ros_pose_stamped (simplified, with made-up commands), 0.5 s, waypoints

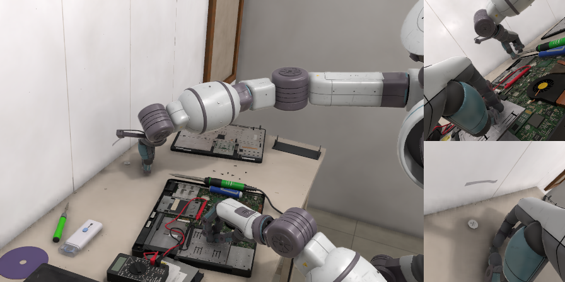R 914 161 -1, 1 -2 -100, 54 -84 2, 4, tips 24 40 134, 27 73 135, 9 55 80. L 557 399 36, 46 -12 -88, -85 22 -48, 0, tips 20 -54 149, 32 -65 155, 5 -63 154. Camera 212 1286 782, 35 -82 -45, -90 -43 8
right_pose: {position: {x: 0.9137, y: 0.1607, z: -0.0007}, orientation: {x: 0.959, y: 0.283, z: 0.005, w: 0.011}}
right_gripper: {position: 0.0040}
right_thumb: {thumb_x: 0.0239, thumb_y: 0.0399, thumb_z: 0.1336}
right_index: {index_x: 0.0273, index_y: 0.0730, index_z: 0.1354}
right_middle: {middle_x: 0.0087, middle_y: 0.0554, middle_z: 0.0804}
left_pose: {position: {x: 0.5571, y: 0.3986, z: 0.0360}, orientation: {x: -0.592, y: 0.768, z: -0.194, w: 0.151}}
left_gripper: {position: 0.0000}
left_thumb: {thumb_x: 0.0198, thumb_y: -0.0543, thumb_z: 0.1490}
left_index: {index_x: 0.0318, index_y: -0.0652, index_z: 0.1551}
left_middle: {middle_x: 0.0054, middle_y: -0.0635, middle_z: 0.1540}

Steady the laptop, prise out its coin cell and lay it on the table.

right_pose: {position: {x: 0.9139, y: 0.1602, z: -0.0007}, orientation: {x: 0.958, y: 0.285, z: 0.004, w: 0.011}}
right_gripper: {position: 0.0051}
right_thumb: {thumb_x: 0.0240, thumb_y: 0.0388, thumb_z: 0.1335}
right_index: {index_x: 0.0272, index_y: 0.0741, index_z: 0.1354}
right_middle: {middle_x: 0.0087, middle_y: 0.0550, middle_z: 0.0811}
left_pose: {position: {x: 0.5578, y: 0.3987, z: 0.0345}, orientation: {x: -0.592, y: 0.768, z: -0.193, w: 0.148}}
left_thumb: {thumb_x: 0.0197, thumb_y: -0.0505, thumb_z: 0.1500}
left_index: {index_x: 0.0313, index_y: -0.0641, index_z: 0.1548}
left_middle: {middle_x: 0.0059, middle_y: -0.0629, middle_z: 0.1542}
